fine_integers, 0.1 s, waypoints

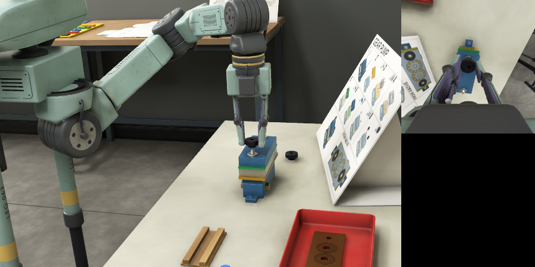R 648 7 996, 0 -1 -100, -99 -14 0, 28. Base. Camera 920 -1076 1406, -31 89 -34, 95 31 -7
64839,711,99584,23722,-20554,109,2800,0,0,0

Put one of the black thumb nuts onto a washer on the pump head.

64890,668,99061,24519,-19593,116,1953,-45,10,2
